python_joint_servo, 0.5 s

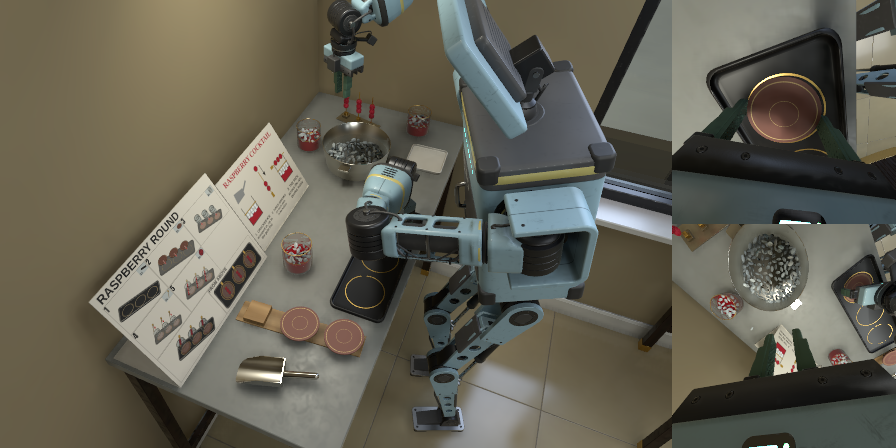R joints -10 139 23 106 -47 72 164, 420 -332 1186, 0 1 -100, -70 71 1, 24. L joints 90 -9 -107 99 74 -78 152, 253 -117 877, 0 0 -100, -64 76 0, 96. Torso joints 496. Base. Camera 376 900 1970, 3 -68 -74, -100 -6 1
right.servo_j([-0.169, 2.429, 0.403, 1.847, -0.823, 1.257, 2.867])
right.gripper.move(0.024)
left.servo_j([1.564, -0.157, -1.861, 1.731, 1.299, -1.366, 2.650])
left.gripper.move(0.096)
torso.move(0.496)
base.move(0.000, 0.000, 0.000)

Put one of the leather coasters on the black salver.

left.gripper.move(0.110)
